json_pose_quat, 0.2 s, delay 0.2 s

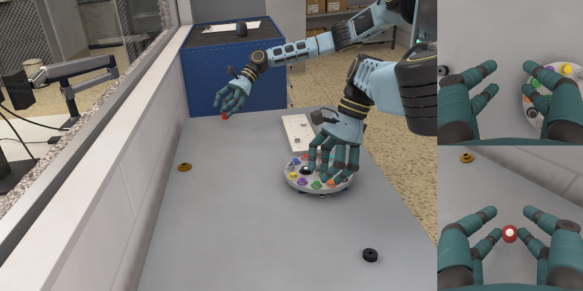R 601 -393 71, 65 49 -58, 61 -79 1, 32, tips 19 -24 131, 19 24 131, -19 18 134, -19 -19 134. L 370 114 103, 40 15 -91, 34 -94 0, 32, tips 18 24 131, 19 -25 131, -19 -24 131, -19 25 131. Base. Camera 540 767 531, 7 -88 -46, -99 -2 -11
{"right": {"position": [0.601, -0.393, 0.071], "rotation": [0.145, -0.840, -0.287, -0.437], "gripper": 0.032, "thumb": [0.019, -0.024, 0.131], "index": [0.019, 0.024, 0.131], "middle": [-0.019, 0.018, 0.134], "ring": [-0.019, -0.019, 0.134]}, "left": {"position": [0.370, 0.114, 0.103], "rotation": [0.038, -0.961, -0.171, -0.213], "gripper": 0.032, "thumb": [0.018, 0.024, 0.131], "index": [0.019, -0.025, 0.131], "middle": [-0.019, -0.024, 0.131], "ring": [-0.019, 0.025, 0.131]}, "base": [0.000, 0.000, 0.000]}

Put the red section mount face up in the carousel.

{"right": {"position": [0.534, -0.297, 0.084], "rotation": [0.177, -0.820, -0.338, -0.427], "middle": [-0.019, 0.009, 0.132], "ring": [-0.019, -0.012, 0.132]}, "left": {"middle": [-0.019, -0.025, 0.131], "ring": [-0.019, 0.024, 0.131]}}
